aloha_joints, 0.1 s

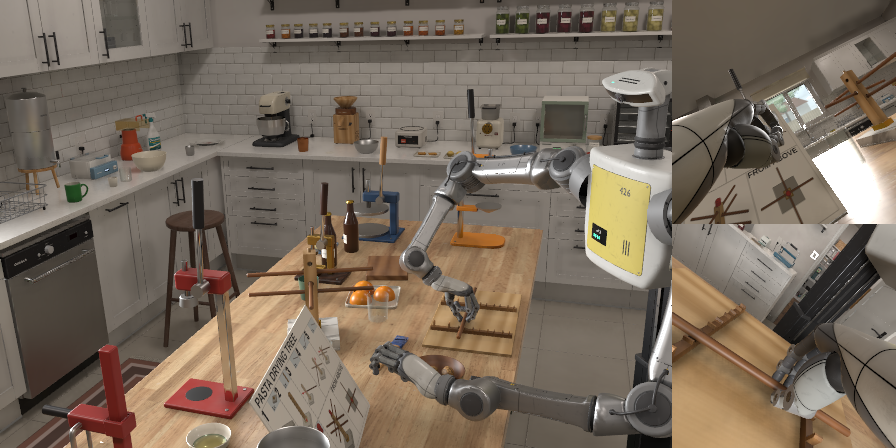R joints 42 76 -88 88 -57 78 34, 322 -402 34, -18 12 -98, -83 51 22, 8, tips 17 39 134, 26 63 135, 6 63 134, -11 43 72. L joints 23 23 -45 86 19 5 19, 690 1 114, 53 -63 -57, -45 36 -81, 0, tips 27 -88 110, 25 -98 118, 5 -91 120, -14 -84 114. Torso joints 915. Base. Camera 1094 1339 942, -21 -93 -31, -97 23 -4
[0.409, 0.403, -0.779, 1.503, 0.335, 0.095, 0.328, 0.00, 0.027, -0.088, 0.110, 0.025, -0.098, 0.118, 0.005, -0.091, 0.120, -0.014, -0.084, 0.114, 0.730, 1.332, -1.536, 1.535, -0.999, 1.368, 0.598, 0.08, 0.017, 0.039, 0.134, 0.026, 0.063, 0.135, 0.006, 0.063, 0.134, -0.011, 0.043, 0.072, 0.915, 0.000, 0.000, 0.000]

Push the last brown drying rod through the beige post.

[0.410, 0.403, -0.779, 1.502, 0.334, 0.095, 0.327, 0.00, 0.028, -0.090, 0.107, 0.025, -0.095, 0.117, 0.005, -0.091, 0.120, -0.014, -0.084, 0.113, 0.730, 1.331, -1.536, 1.534, -0.999, 1.369, 0.597, 0.00, 0.019, 0.052, 0.132, 0.024, 0.052, 0.133, 0.006, 0.052, 0.131, -0.011, 0.043, 0.072, 0.915, 0.000, 0.000, 0.000]
